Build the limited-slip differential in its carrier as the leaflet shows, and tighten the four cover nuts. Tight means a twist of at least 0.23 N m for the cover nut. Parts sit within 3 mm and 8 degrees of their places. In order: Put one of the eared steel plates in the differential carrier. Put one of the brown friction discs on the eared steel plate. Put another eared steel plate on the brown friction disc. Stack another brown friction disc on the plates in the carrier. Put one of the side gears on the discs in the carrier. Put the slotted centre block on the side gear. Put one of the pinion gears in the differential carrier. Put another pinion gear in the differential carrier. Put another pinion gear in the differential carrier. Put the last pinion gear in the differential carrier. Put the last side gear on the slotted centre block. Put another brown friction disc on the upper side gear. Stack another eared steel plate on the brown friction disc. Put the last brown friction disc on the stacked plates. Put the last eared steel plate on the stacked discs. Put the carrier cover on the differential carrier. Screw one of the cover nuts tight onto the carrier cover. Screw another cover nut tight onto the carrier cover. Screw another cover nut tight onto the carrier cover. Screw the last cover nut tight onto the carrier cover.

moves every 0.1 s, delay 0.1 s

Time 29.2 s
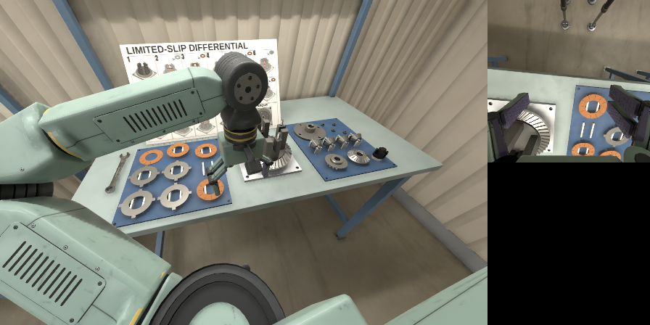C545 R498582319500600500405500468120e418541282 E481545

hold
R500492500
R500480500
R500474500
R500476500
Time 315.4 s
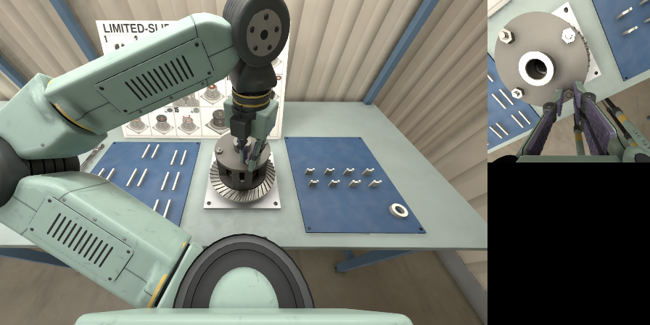C550 R503573317500600500586500450017e424542287 E500550

R499501500500557501500e500500500
R499501500500557501500e500498498
R499501500500557500500e500499499
R499501500500556500500e500502502
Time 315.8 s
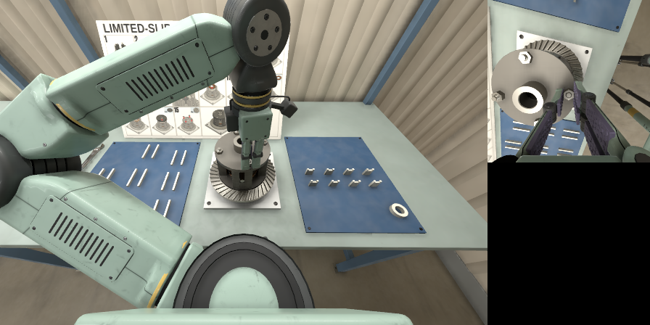C550 R503573317500600500510500400017e424542287 E500550

R499501500500558501500e500500500
R499501501500557501500e500500500
R499501501500557500500e500498498
R499501501500556500500e500499499
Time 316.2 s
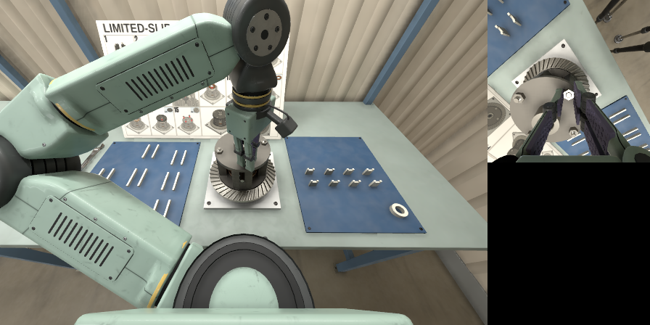C550 R503573317500600500432500426017e424543287 E500550

R499501501500556500500e500503502
R499501501500557500500e500502501
R499501501501557500500e500501500
R499501501501558500500e500502502
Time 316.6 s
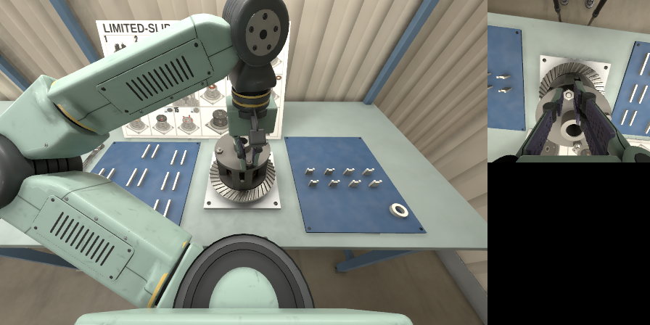C550 R503573317500600499400500500017e424543287 E500550

R500501501501555500500e500503503
R500501501500545501500
R500501501500532501510e502514515
R500501501500517500500
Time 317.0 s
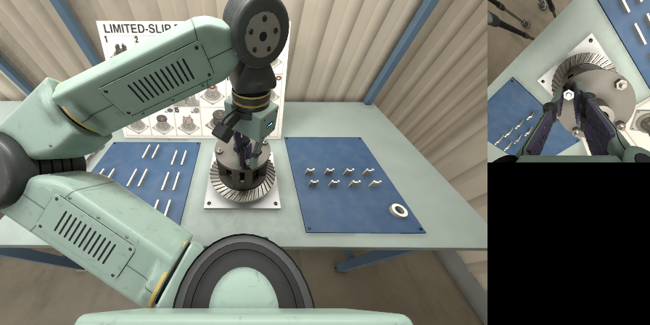C550 R503573317500600500428500570017e424545290 E500550

hold
hold
hold
hold
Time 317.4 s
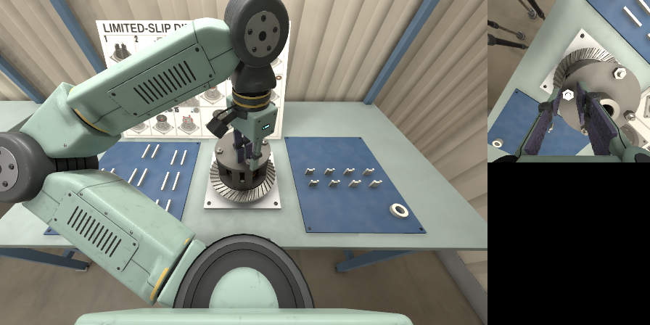C550 R503573318500600500440500580027e424548292 E500550

R500500500500477500500e498483483
R500500499500453500500
R500499499501443500500e501462462
R500500500500444500500e503471471
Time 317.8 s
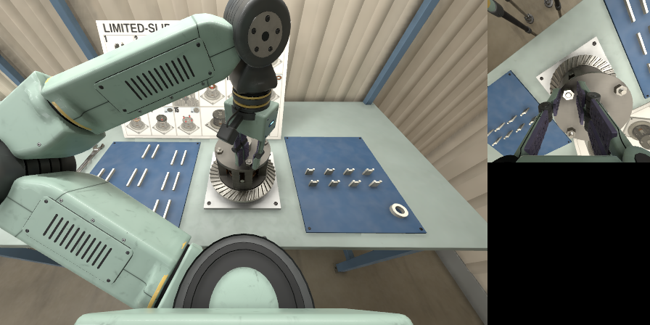C550 R503573317500600500411500546027e424541286 E500550

R500500501500444500500e502485484
R500500500500444499500e500498496
R499499500501443499500e499501499
R500500500500443500500e499502501
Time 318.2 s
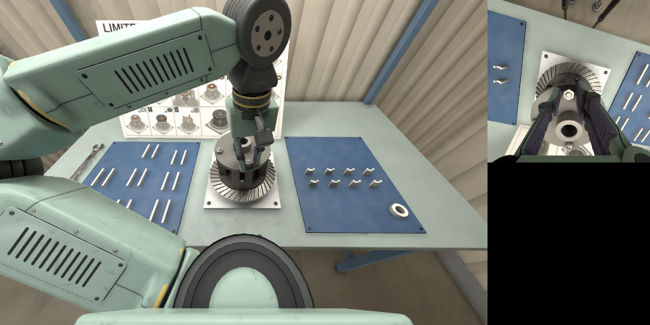C550 R503573317500600500403500476027e425533277 E500550

R500500500500442500500e500500500
R500500500500443500500e500501501
R500499500500443500500e500500500
R500500500500444500500e500501501
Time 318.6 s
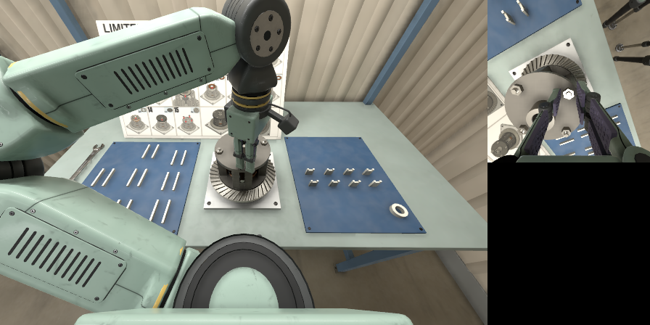C550 R503573317500600500464500407027e425533278 E500550

R500500500500443500500e500499499
R500500500500442500500e499502502
R500500500500442500500e500500500
R500500500500443500500e499501501
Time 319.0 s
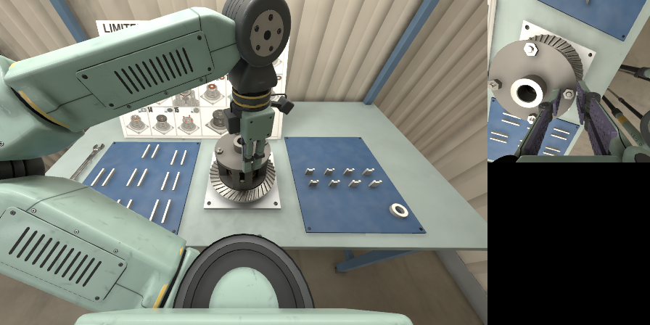C550 R503573317500600500545500411027e425533278 E500550

R500500500500443500500e500500499
R500500500500444500500e500501501
R500500500500443500500e500500499
R500500500500443500500e500501501
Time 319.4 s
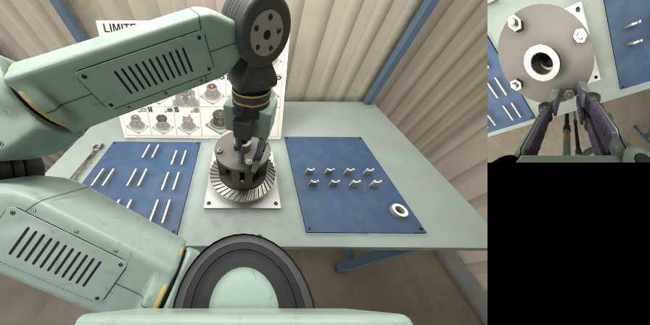C550 R503573317500600500597500475027e425533278 E500550

R500500500500442500500e500500500
R500500500500443500500e500501501
R500500500500443500500e501499500
R500500500500446500500e500501502
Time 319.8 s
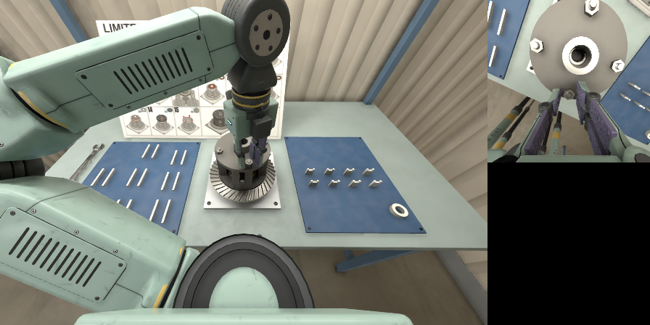C550 R503573317500600500583500556027e425533278 E500550

R500500500500454500500e500499500
R500500500500464500500e501499499
R500500500500481500500
R500500500500494500500
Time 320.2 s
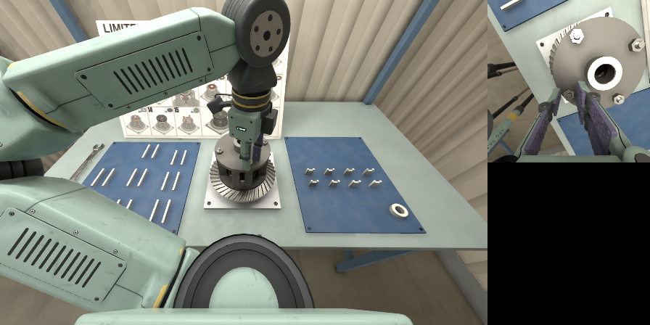C550 R503573317500600500536500593027e425533277 E500550

hold
hold
R500500500500500500485
hold
hold
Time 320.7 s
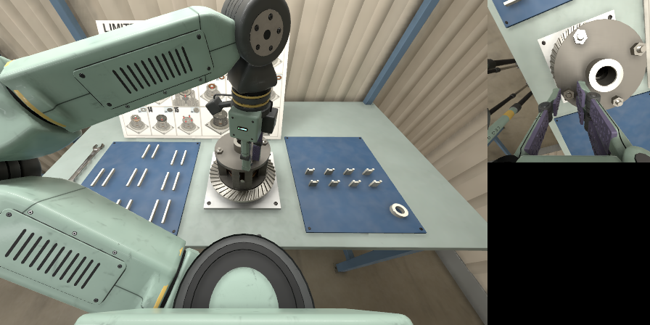C550 R503573317500600500534500594026e425533277 E500550

hold
hold
hold
R500500500500513500493e498510511
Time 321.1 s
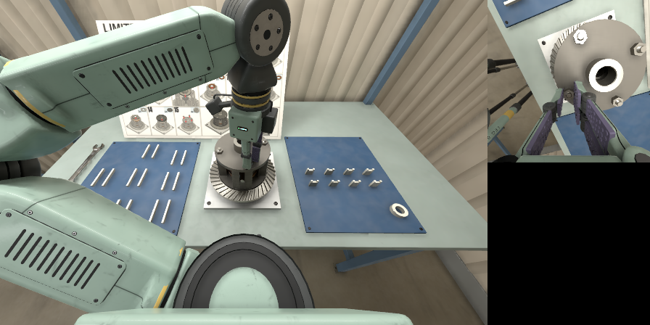C550 R503573317500600500533500594017e425533277 E500550

R500500500500535500500
R500500500500551500500
R500500500500557500500e499520519
R500500500500557500500e500506506
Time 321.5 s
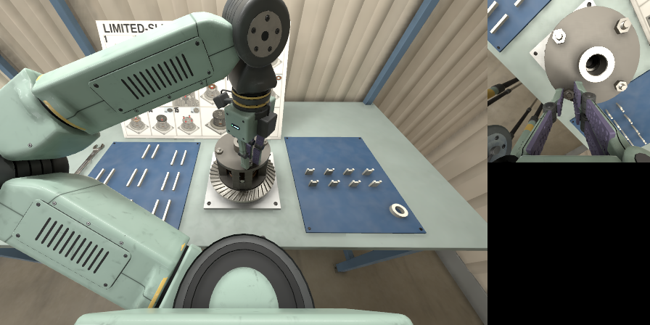C550 R503573317500600500571500571017e424541285 E500550

R500500499500557500500e500499499
R500500499500557500500e500500500
R499500499500556500500e501498498
R499500499500557500500e501500500
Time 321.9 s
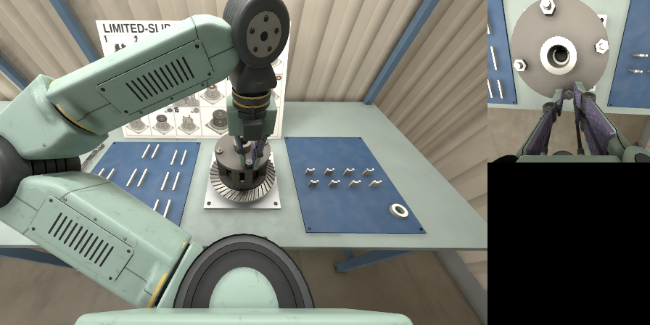C550 R503573317500600500600500504017e424543287 E500550

R499500499500557500500e500499498
R499500499500557501500e500499500
R499500499500557501500e500501502
R499500500500557501500e500501501
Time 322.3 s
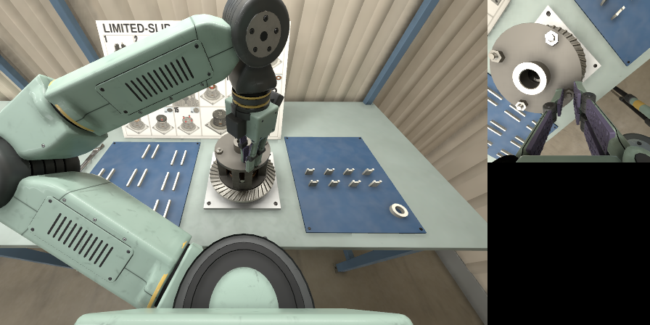C550 R503573317500600500562500421017e424543287 E500550

R499500500500558500500e501500500
R499500500500559500500e500499498
R499500500500558501500e500498499
R499500500500557501500e501497499
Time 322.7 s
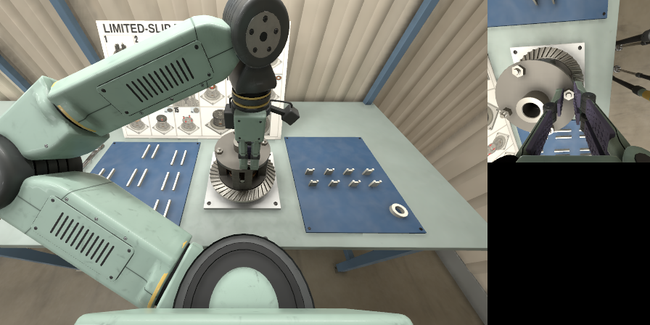C550 R503573317501600500482500402017e424543287 E500550

R499500500500557501500e500499500
R499500500500557500500e500501501
R499500501500556500500e500501501
R499500501500557501500e500500500
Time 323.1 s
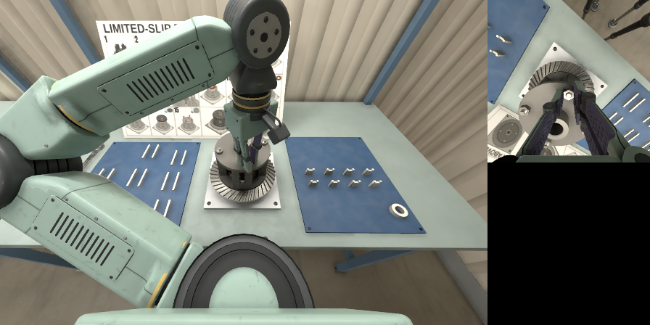C550 R503573317500600500414500449017e424543287 E500550

R499500501500558501500e500499499
R499500501500558500500e500499499
R499500501500559500500e500500500
R500500501501550500500e501508508
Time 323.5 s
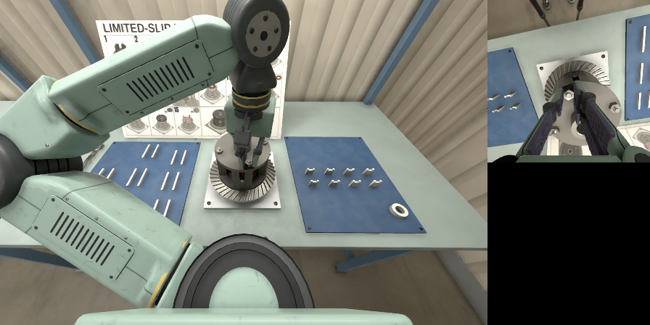C550 R503573317500600500405500531017e424543287 E500550

R500500501501538500500
R500500501500524500510
R500500501500511500500
hold
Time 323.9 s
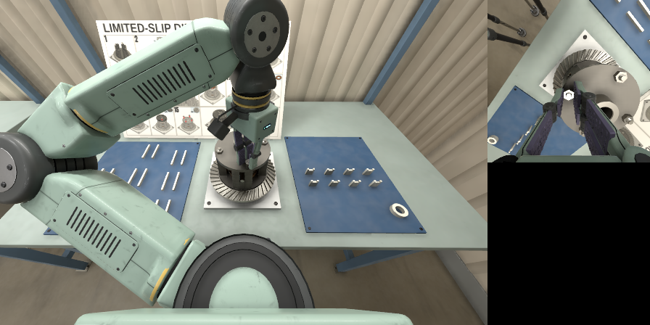C550 R503573317500600500437500578017e424548292 E500550

hold
hold
hold
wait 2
R500500499500477500500e498482483
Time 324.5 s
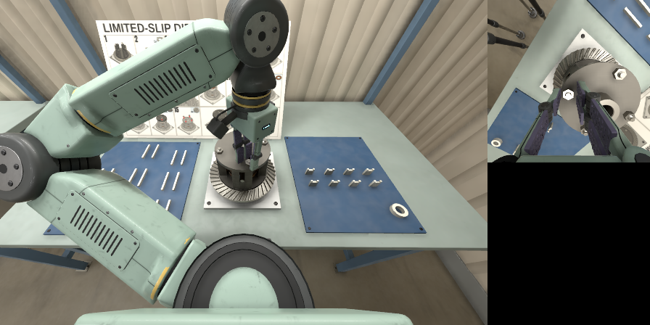C550 R503573317500600500439500579027e424549293 E500550

R500499499500454500500
R499499499500445500500e501462463
R500500501500444500500
R500500501500443500500e503480479
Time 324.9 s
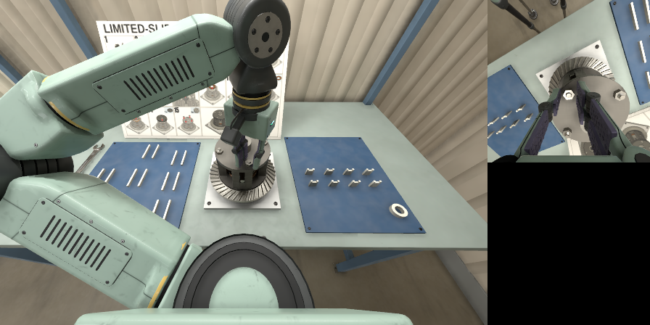C550 R503573317500600500407500537027e424538283 E500550

R500499500501444500500e500497495
R500500500501443500500e499502500
R500500500500444499500e499502501
R500500500500443499500e499502501
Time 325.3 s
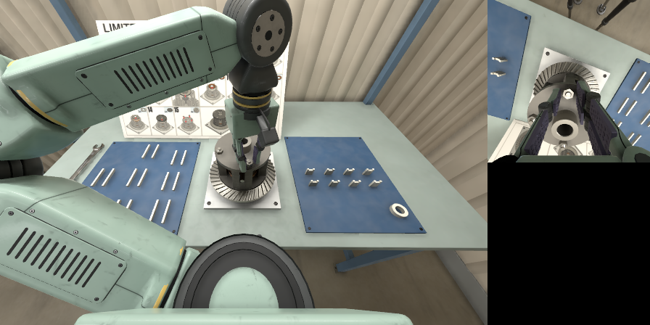C550 R503573317499600500410500456027e425533277 E500550

R500500500500443500500e500501501
R500500500500443500500e500501501
R500500500500444500500e500501501
R500500500500444500500e500501501
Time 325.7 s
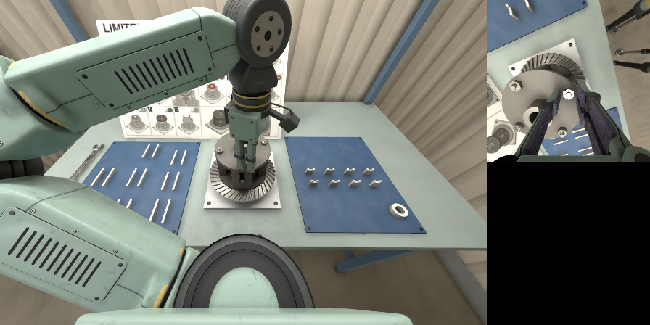C550 R503573317500600500472500404027e425533278 E500550

R500500500500444500500e500501501
R500499500500443500500e500501501
R500500500500443500500e500501501
R500500500500443500500e500500500
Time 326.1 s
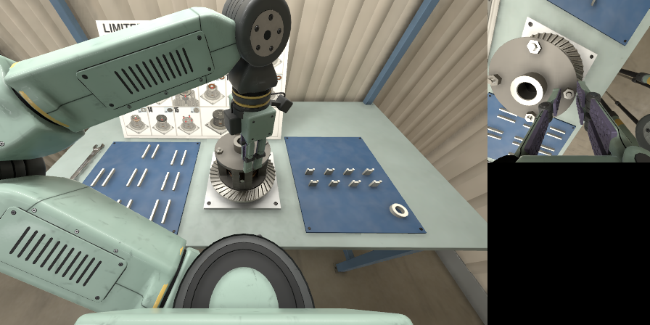C550 R503573317500600500543500410027e425533278 E500550

R500500500500444500500e499501500
R500500500500444500500e500498498
R500500500500443500500e501496496
R500500500500443500500e501497497
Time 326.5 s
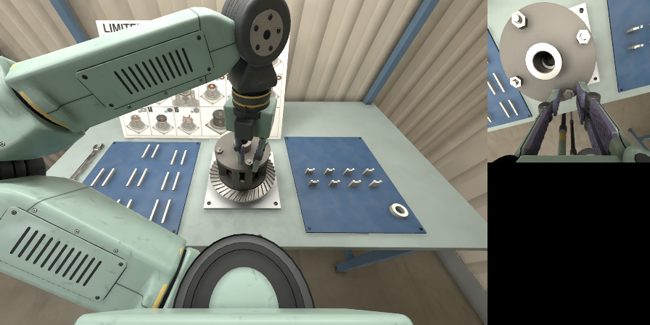C550 R503573317500600500598500481027e425533278 E500550

R500500500500444500500e500500500
R500500500500443500500e500500501
R500500500500445500500e500501502
R500500500500454500500e500503503
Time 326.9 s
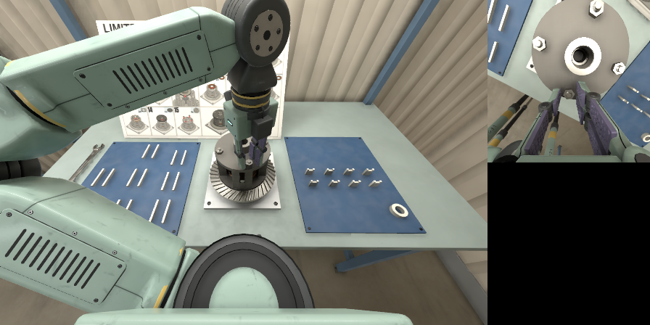C550 R503573317500600500580500560027e425533277 E500550

R500500500500465500500e500502502
R500500500500481500500
hold
hold
